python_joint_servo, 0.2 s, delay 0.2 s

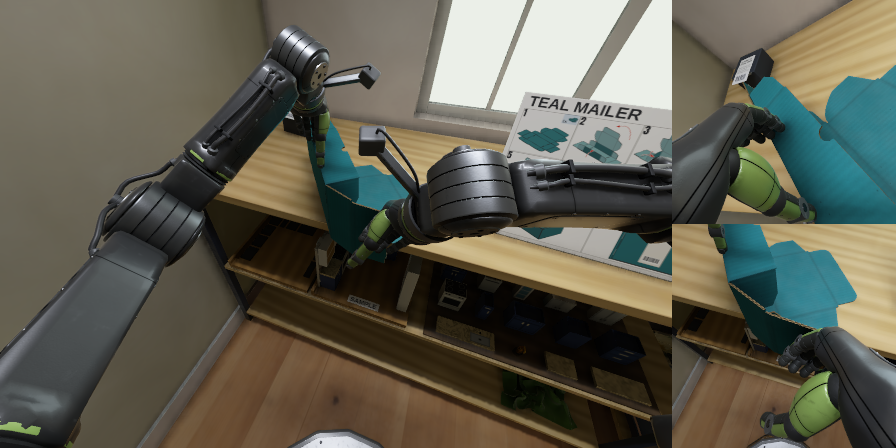R joints 97 43 -80 135 71 -87 132, 382 -56 981, 0 54 -84, 87 -42 -27, 57, tips 15 11 124, 21 82 126, 4 82 125, -12 83 122, -27 85 109. L joints 83 2 -50 64 35 -94 42, 637 9 1025, 3 -1 -100, -100 2 -3, 90, tips 17 6 125, 21 -99 125, 2 -99 125, -13 -100 122, -27 -98 105. Torso joints 337. Base. Camera 101 -4 1310, 72 -3 -69, -4 -100 0
right.servo_j([1.689, 0.745, -1.401, 2.362, 1.245, -1.519, 2.300])
right.gripper.move(0.057)
right.move_thumb(0.015, 0.011, 0.124)
right.move_index(0.021, 0.082, 0.126)
right.move_middle(0.004, 0.082, 0.125)
right.move_ring(-0.012, 0.083, 0.122)
right.move_little(-0.027, 0.085, 0.109)
left.servo_j([1.455, 0.041, -0.869, 1.117, 0.610, -1.636, 0.727])
left.gripper.move(0.090)
left.move_thumb(0.017, 0.006, 0.125)
left.move_index(0.021, -0.099, 0.125)
left.move_middle(0.002, -0.099, 0.125)
left.move_ring(-0.013, -0.100, 0.122)
left.move_little(-0.027, -0.098, 0.105)
torso.move(0.337)
base.move(0.000, 0.000, 0.000)

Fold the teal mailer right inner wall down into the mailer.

right.servo_j([1.513, 0.990, -1.442, 2.367, 0.884, -1.259, 2.278])
right.move_thumb(0.015, 0.010, 0.124)
right.move_index(0.021, 0.083, 0.126)
right.move_middle(0.004, 0.084, 0.125)
left.servo_j([1.426, 0.039, -0.866, 1.105, 0.608, -1.630, 0.713])
left.gripper.move(0.088)
left.move_thumb(0.013, 0.004, 0.124)
left.move_index(0.022, -0.099, 0.125)
left.move_middle(0.004, -0.100, 0.126)
left.move_little(-0.028, -0.100, 0.105)
torso.move(0.341)
